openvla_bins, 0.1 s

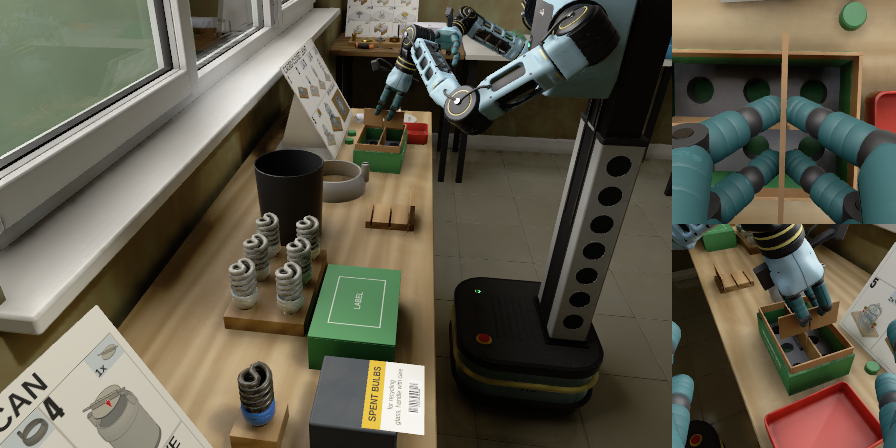R 296 -510 1568, -53 66 -53, -83 -28 48, 112, tips 19 -66 131, 19 66 131, -19 66 131, -19 -66 131. L 139 -320 1500, -36 77 53, 20 -49 85, 0, tips 19 6 130, 19 -7 130, -19 -7 130, -19 6 131. Base. Camera 1373, 0 -86 -51

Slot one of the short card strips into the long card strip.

128 128 128 128 128 128 255 128 128 128 128 128 128 128 128 128 128 128 128 128 130 129 128 128 128 0 128 128 128 128 128 128 128 128 128 128 128 128 128 128 128
